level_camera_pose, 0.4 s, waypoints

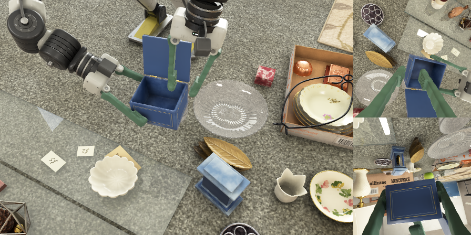R -74 575 477, 84 46 -29, 32 3 95, 105. L 11 473 442, -20 97 -13, -96 -17 22, 32. Camera 810, -1 80 60, 100 1 0
R482644369584546471532503595105 L503618361480597487404483522032

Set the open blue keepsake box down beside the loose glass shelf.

R482644369584546471532503595085 L501635361478596484408485536033
